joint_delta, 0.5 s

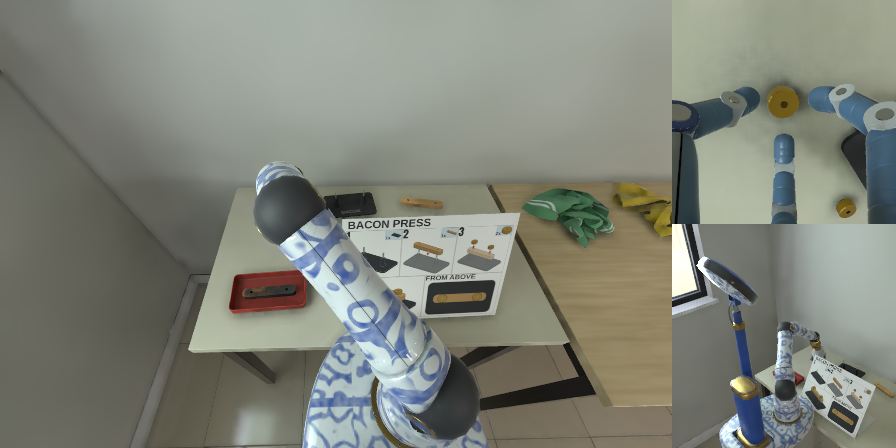R joints -52 51 -33 89 33 36 63, 576 266 900, 25 2 -97, 55 -83 12, 42, tips 0 -29 146, 25 15 147, -25 14 147. Torso joints 577. Base. Head -1 52. Camera 15 150 1595, 62 -1 -79, -1 -100 0

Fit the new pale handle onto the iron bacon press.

R510478504517491493467507t500495500i505503500m495503500 E499500
